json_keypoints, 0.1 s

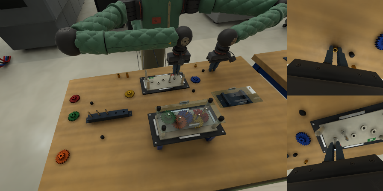R 600 -39 72, 0 0 -100, -4 -100 0, 7. L 575 222 14, 0 0 -100, -3 -100 0, 13. Camera 1126 -302 587, -61 8 -79, 19 98 -5
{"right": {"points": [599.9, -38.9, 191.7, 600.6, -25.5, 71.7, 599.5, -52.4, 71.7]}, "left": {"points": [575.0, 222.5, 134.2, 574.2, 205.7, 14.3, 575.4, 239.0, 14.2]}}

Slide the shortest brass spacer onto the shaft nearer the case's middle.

{"right": {"points": [599.7, -39.2, 181.8, 600.2, -29.5, 61.8, 599.4, -49.7, 61.8]}, "left": {"points": [575.0, 222.7, 134.7, 574.4, 212.6, 14.7, 575.1, 232.6, 14.7]}}
